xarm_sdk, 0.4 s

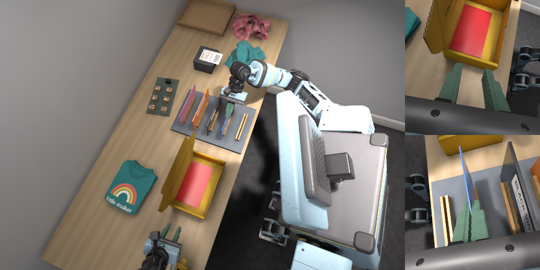R 514 -231 131, -1 64 -77, 100 1 0, 1. L 530 313 206, 6 -67 -74, -100 -10 1, 30. Base. Camera 376 282 1126, 20 -35 -92, -92 -38 -5
right.set_servo_cartesian([514.5, -230.8, 131.4, -179.9, -39.6, 90.4])
right.set_gripper_position(8)
left.set_servo_cartesian([529.8, 313.2, 206.2, 179.3, -42.6, -83.9])
left.set_gripper_position(233)
base.move(0.0, 0.0, 0.0)

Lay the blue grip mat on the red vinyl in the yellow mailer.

right.set_servo_cartesian([504.4, -175.5, 182.9, -187.1, -39.5, 95.7])
right.set_gripper_position(3)
left.set_servo_cartesian([529.7, 313.4, 206.2, 179.4, -42.6, -83.9])
